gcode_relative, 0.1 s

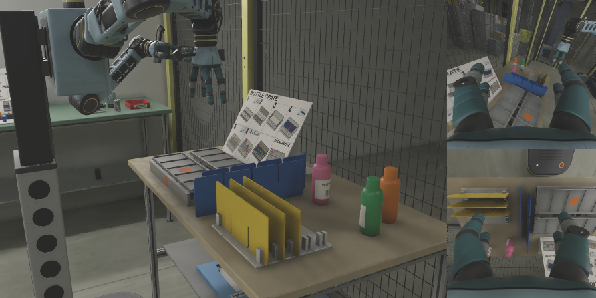R 335 -285 342, 0 0 -100, 0 100 0, 112, tips 19 -66 131, 19 66 131, -19 66 131, -19 -66 131. L 426 176 435, 38 -92 -7, -90 -39 21, 112, tips 19 66 131, 19 -66 131, -19 -66 131, -19 66 131. Base. Camera -138 -1371 525, 42 87 -27, 90 -44 -2

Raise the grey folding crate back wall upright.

T1 G91 G1 X1.4 Y-2.3 Z-0.2 A0.7 B0.8 C-1.7 S111.7
T2 G91 G1 X1.5 Y-3.0 Z-5.9 A1.5 B-0.2 C-0.3 S111.7
